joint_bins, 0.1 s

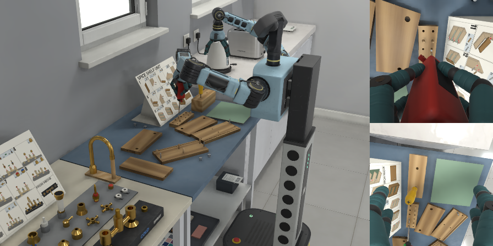R joints 122 58 -96 87 -74 112 23, 473 -331 1145, 0 0 -100, -99 -14 0, 112, tips 19 -66 131, 19 66 131, -19 66 131, -19 -66 131. L joints 114 26 -107 90 -71 68 61, 526 27 1028, 18 -23 -96, 98 2 18, 15, tips 21 16 129, 19 -16 129, -19 -16 129, -19 19 130. Torso joints 672. Base. Camera -466 1940 1869, 41 -81 -43, -89 -45 0

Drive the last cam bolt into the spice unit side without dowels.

128 128 128 128 128 128 128 255 128 128 128 128 128 128 128 128 128 128 128 128 127 128 128 127 127 127 128 1 128 128 128 128 128 128 128 128 128 128 128 128 128 128 128 128
